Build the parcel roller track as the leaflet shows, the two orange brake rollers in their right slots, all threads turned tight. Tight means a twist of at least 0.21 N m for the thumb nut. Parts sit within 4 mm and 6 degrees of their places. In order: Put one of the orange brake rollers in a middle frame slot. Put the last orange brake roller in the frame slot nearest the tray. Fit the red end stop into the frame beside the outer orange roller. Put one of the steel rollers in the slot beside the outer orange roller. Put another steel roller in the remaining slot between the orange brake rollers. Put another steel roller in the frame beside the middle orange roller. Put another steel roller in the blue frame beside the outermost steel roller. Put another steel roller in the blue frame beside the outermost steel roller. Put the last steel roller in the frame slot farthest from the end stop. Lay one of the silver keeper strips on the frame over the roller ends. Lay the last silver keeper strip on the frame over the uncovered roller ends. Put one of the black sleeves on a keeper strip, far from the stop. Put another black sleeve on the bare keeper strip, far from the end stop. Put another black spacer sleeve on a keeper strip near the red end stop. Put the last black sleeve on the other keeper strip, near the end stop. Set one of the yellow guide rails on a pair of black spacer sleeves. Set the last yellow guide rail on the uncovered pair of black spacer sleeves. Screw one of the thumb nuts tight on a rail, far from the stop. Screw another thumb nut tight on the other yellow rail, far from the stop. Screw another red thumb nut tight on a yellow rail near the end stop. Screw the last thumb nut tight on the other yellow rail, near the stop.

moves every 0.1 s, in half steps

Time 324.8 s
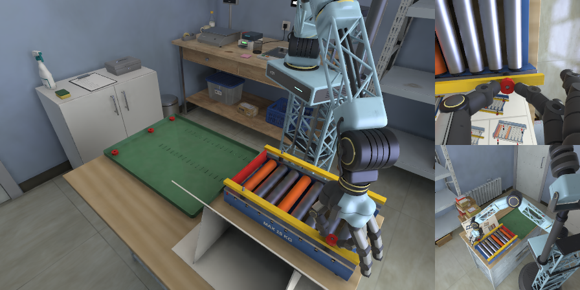C537 R573646344503600496560495420023t500476676i530598676m500522678r470595676e564508440

R498500500500592502500
R498500501500592502500i500498501m500489496
R498500501500592502500t500507498
R498500501500594500500
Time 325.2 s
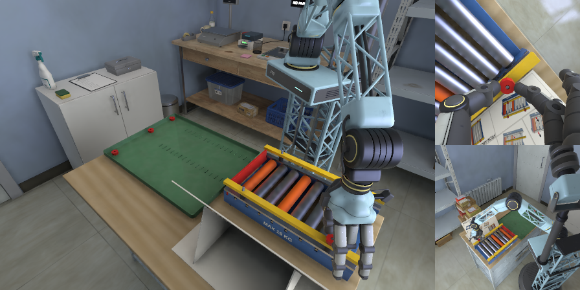C537 R573646344499600495495495400023t500476676i530596676m500522678r470595676e576505439

R498498501500594502500m500490497
R498500501500594502500i500499500
R498500501500594502500
R498500501500594502500
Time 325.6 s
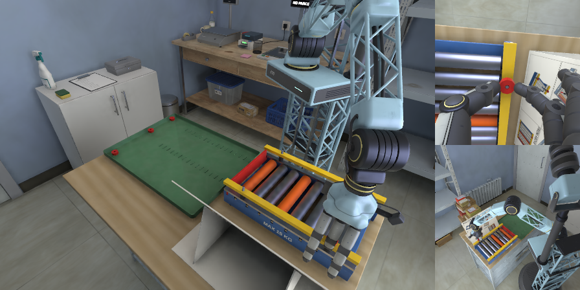C537 R573646344496600496437495423023t500475676i530594677m500521678r470595676e587506437

R498500501500594502500t500506498m500491497
R498500501500594502500m500492498
R498500501500594502500t500506498m500493498
R498500501500594500500
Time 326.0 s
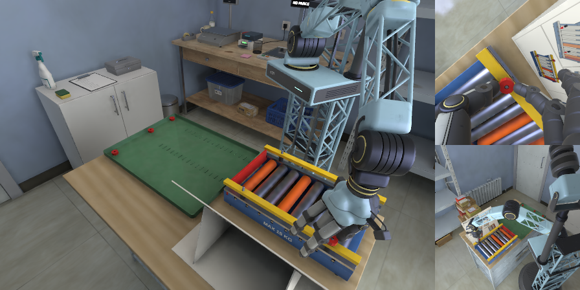C537 R573646344494600500400494492023t500474676i530594676m500520678r470595676e598508435

R498500501498594500500t500506498m500494498
R498500501500594502500
R498500500500596502500i500501500m500495498
R498500500500596502500t500507498
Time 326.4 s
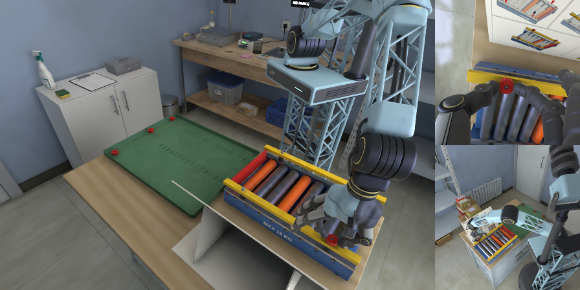C537 R573646344495600503420494560023t500474676i530595676m500520678r470595676e606512433

R498500501500594500500m500494498e537524491
R498500500500594500500t500508498m500493498
R498500500500594500500t500508497i500499500
R498500501500592502500t500507498
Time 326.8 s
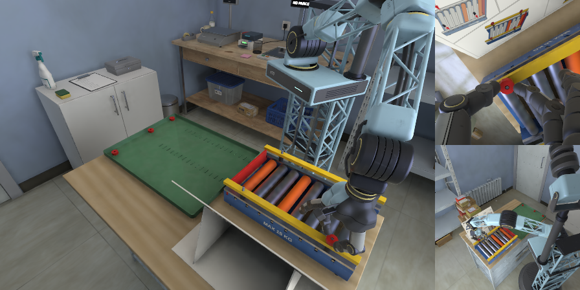C537 R573646344499600506480494598022t500476676i530595676m500521678r470595676e613517431

R498500501500566502500t500505498i500504498m500494498r500504498
R500502502500528500500i500506497r500506497
Ri500506497r500506497
Rt500504499
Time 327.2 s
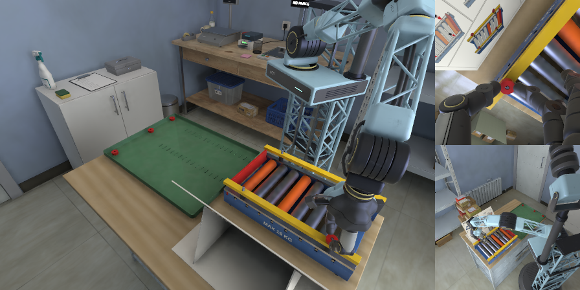C537 R573646344500600506510494599021t500476675i530599674m500521678r470600674e615519431

Rm500495498
Rt500502499i500499500m500498499r500499500
Rt500500499i500499501m500500501r500499501
Rt500499500i500499501m500501500
Rt500499500
Rt500499500m500501500r500499500
Rt500498500m500502500
Rt500496500m500505500
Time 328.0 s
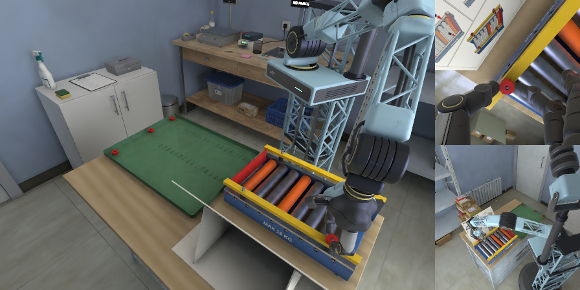C537 R573646344500600506510494599026t500474675i530600674m500523678r470599674e615519431

Rt500495500
Rt500497500m500502500
R500498500500498500500t500499500i500512493m500501500r500512493
R500498500500470500500i500516490r500516490
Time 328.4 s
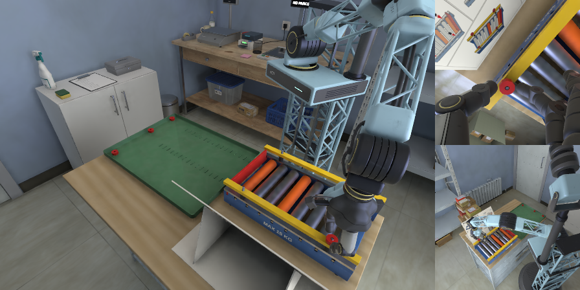C537 R573646344500600506506494600033t500470675i530605671m500526678r470605671e615519431

R500496500500432500500i500519487m500501500r500516490
R500494502500410500500i500514489r500513491
R501496502500404500500i500509492r500510492
R502498500500404500500i500505496
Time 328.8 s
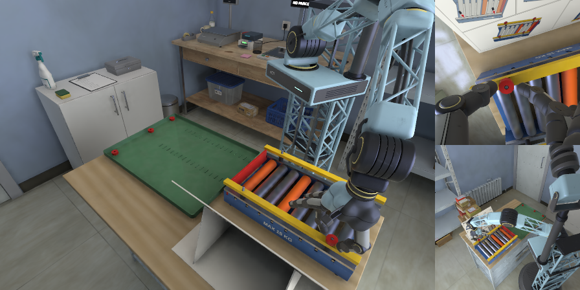C537 R573646344496600504443494582034t500470675i530622659m500527678r470622660e610515432

R501500502502404500500i500503498r500504497
R500498502502404500500i500502499
R500492500500406498500
R500486502500406498500
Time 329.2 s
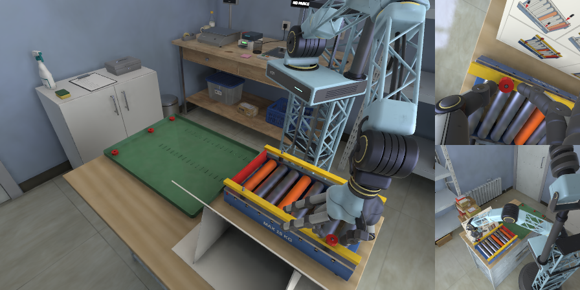C537 R573645344494600502403494523034t500470675i530625657m500527678r470625657e603510434

R500486502500404500500
R501494502500404500500
R500500502502406500500
R498512501502406499500
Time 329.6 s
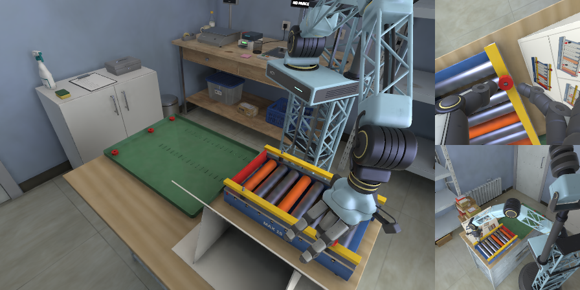C537 R573644344494600498413494452034t500470675i530625657m500527678r470625657e594505437

R500518502500410498500
R500512500500440500500t500504500m500496500
R500502502500478500500
hold
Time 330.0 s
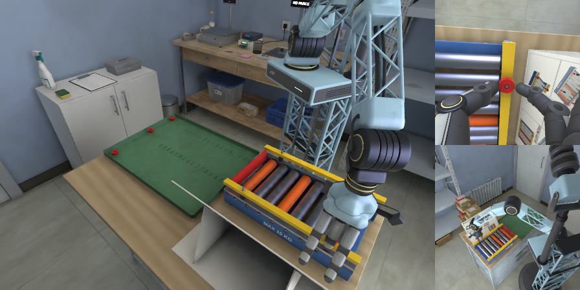C537 R573646344495600496436494424028t500473675i530625657m500524678r470624657e587505437

Rt500504500m500496500
hold
R500500500t500501500
Rt500508498i500497502m500488496r500497503
Rt500515494i500494505m500477490r500493506
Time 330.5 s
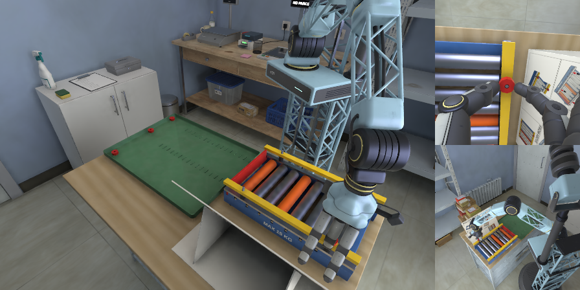C537 R573646344495600496435494424023t500475676i530624658m500521678r470624658e587505437

Rt500518493i500493506m500474488r500493506
Rt500518493i500492506m500476490r500492506
Rt500514495i500492506m500483494r500492506
Rt500510497i500492506m500489497r500492506
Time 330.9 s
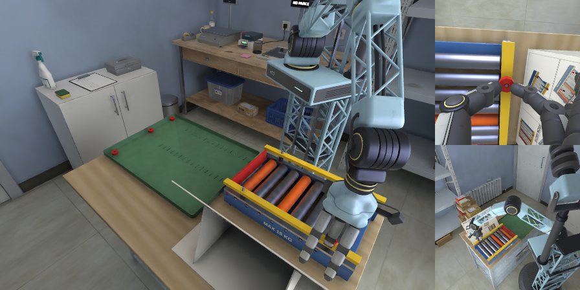C537 R573645344495600496435494424013t500479674i530614665m500515675r470615665e587505437

Ri500492505m500489496r500492505
Ri500493505m500488495
R500506500500504500500t500509498i500494504m500488496r500496503
R500506500500534500500t500508498i500494503m500490497r500493504
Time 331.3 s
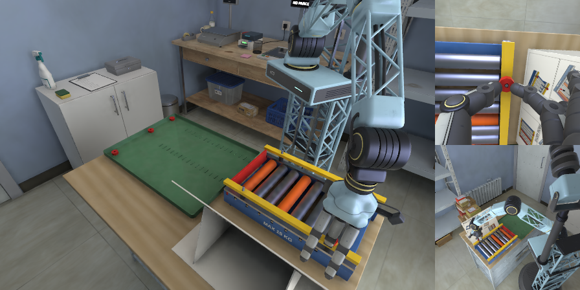C537 R573645344495600496434494425013t500479674i530606671m500515676r470607670e587505437

R500506500500570500500t500507498i500497502m500492497r500495503
R500506500500588500500t500503499i500499500m500498499r500501499
R500506500498592500500m500499500r500502498e552516488
R498506500498592500500i500502498r500502498
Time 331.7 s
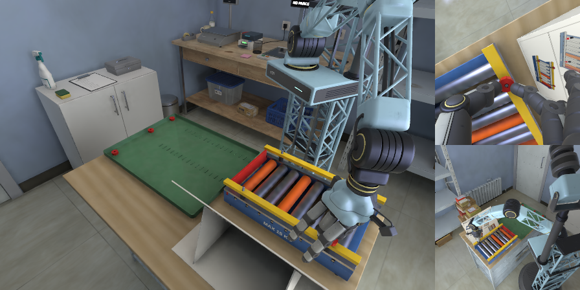C537 R573645344494600499403494475014t500478675i530603673m500515676r470604672e596507436

R499506498500594500500i500500499
R499506498500594502500r500499500
R498506500500588502500i500501500
R498508500500556500500
